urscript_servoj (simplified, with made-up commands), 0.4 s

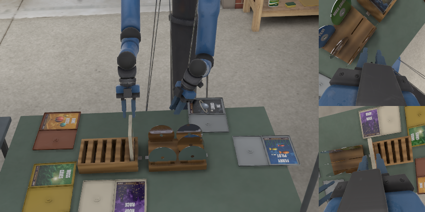R joints -29 49 60 0 -81 -1, 710 129 250, 41 23 -88, 49 -87 1, 27. L joints 16 12 112 24 -110 -36, 527 252 187, 30 -32 -90, -54 -83 11, 27. Torso joints 703. Base. Camera 1757 843 1303, -68 -37 -63, -46 89 -2
right: servoj([-0.5003, 0.8629, 1.0399, 0.0030, -1.4094, -0.0182])
right: rq_move(182)
left: servoj([0.2755, 0.2090, 1.9622, 0.4262, -1.9182, -0.6281])
left: rq_move(183)
set_torso([0.703])
set_base([0.000, 0.000, 0.0000])

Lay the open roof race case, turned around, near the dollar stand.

right: servoj([-0.5007, 0.8663, 1.0316, 0.0027, -1.4052, -0.0179])
left: servoj([0.2765, 0.2105, 1.9584, 0.4266, -1.9170, -0.6294])
set_base([0.006, -0.003, 0.0645])
